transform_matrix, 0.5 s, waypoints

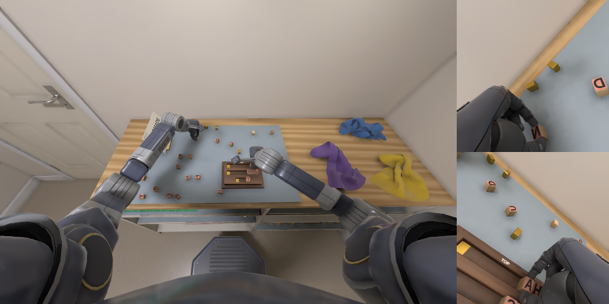R 473 -113 53, 1 -1 -100, 100 0 1, 11, tips 15 28 124, 16 63 125, 7 45 63, -10 43 56, -22 42 51. L 655 174 39, 0 0 -100, -97 25 0, 8, tips 15 -30 125, 15 -63 126, 7 -44 74, -10 -40 66, -22 -39 60. Base. Head 0 54. Camera 107 0 663, 58 0 -82, 0 -100 0
right matrix: -0.003 1.000 0.005 0.473 1.000 0.003 -0.008 -0.113 -0.008 0.005 -1.000 0.053; gripper: 0.011; thumb: 0.015 0.028 0.124; index: 0.016 0.063 0.125; middle: 0.007 0.045 0.063; ring: -0.010 0.043 0.056; little: -0.022 0.042 0.051
left matrix: -0.252 -0.968 -0.004 0.655 -0.968 0.252 -0.001 0.174 0.002 0.003 -1.000 0.039; gripper: 0.008; thumb: 0.015 -0.030 0.125; index: 0.015 -0.063 0.126; middle: 0.007 -0.044 0.074; ring: -0.010 -0.040 0.066; little: -0.022 -0.039 0.060
base: 0.000 0.000 0.000
head: -0.001 0.951

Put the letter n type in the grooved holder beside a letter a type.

right matrix: -0.081 0.997 0.005 0.473 0.997 0.081 -0.008 -0.125 -0.009 0.005 -1.000 0.086; gripper: 0.015; thumb: 0.015 0.025 0.124; index: 0.016 0.068 0.125; middle: 0.007 0.043 0.070; ring: -0.010 0.041 0.064; little: -0.021 0.039 0.057
left matrix: -0.198 -0.980 0.003 0.625 -0.980 0.198 0.006 0.129 -0.007 -0.001 -1.000 0.095; gripper: 0.000; thumb: 0.015 -0.042 0.121; index: 0.016 -0.053 0.122; middle: 0.007 -0.044 0.068; ring: -0.010 -0.040 0.060; little: -0.020 -0.039 0.056
head: -0.002 0.950
